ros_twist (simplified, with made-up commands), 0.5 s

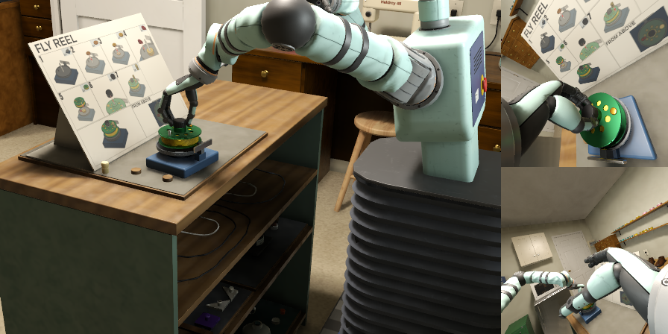R 384 -82 332, -33 93 -14, 85 36 40, 81, tips 13 -10 103, 18 89 104, 3 90 105. L 535 318 116, -1 0 -100, -93 -36 1, 22, tips 13 -22 105, 20 -57 105, 5 -57 105. Camera -154 1488 601, 37 -84 -40, -91 -42 3

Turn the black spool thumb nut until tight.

right_twist: {linear: {x: 0.000, y: 0.000, z: 0.000}, angular: {x: 0.00, y: 0.00, z: 0.00}}
right_gripper: {position: 0.081}
right_thumb: {thumb_x: 0.000, thumb_y: 0.000, thumb_z: 0.000}
right_index: {index_x: 0.000, index_y: 0.000, index_z: 0.000}
right_middle: {middle_x: 0.000, middle_y: 0.000, middle_z: 0.000}
left_twist: {linear: {x: -0.001, y: 0.002, z: -0.001}, angular: {x: 0.01, y: 0.00, z: -1.91}}
left_gripper: {position: 0.007}
left_thumb: {thumb_x: 0.000, thumb_y: 0.000, thumb_z: 0.000}
left_index: {index_x: 0.000, index_y: 0.000, index_z: 0.000}
left_middle: {middle_x: 0.000, middle_y: 0.000, middle_z: 0.000}
